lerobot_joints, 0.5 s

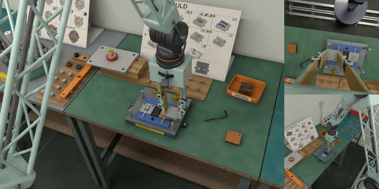R joints 18 29 127 -3 24 -16, 590 -189 863, 0 -2 -100, 0 100 -2, 49. Torso joints 34. Base. Camera -55 -458 1672, 60 36 -72, 44 -90 -9
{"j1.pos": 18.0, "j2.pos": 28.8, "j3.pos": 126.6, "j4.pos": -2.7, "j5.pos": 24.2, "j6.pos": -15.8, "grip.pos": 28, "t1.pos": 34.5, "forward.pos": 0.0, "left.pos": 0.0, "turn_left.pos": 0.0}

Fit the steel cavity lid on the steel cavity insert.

{"j1.pos": 8.3, "j2.pos": 28.1, "j3.pos": 128.6, "j4.pos": 0.1, "j5.pos": 23.4, "j6.pos": -8.7, "grip.pos": 22, "t1.pos": 34.5, "forward.pos": 0.0, "left.pos": -0.2, "turn_left.pos": 0.0}
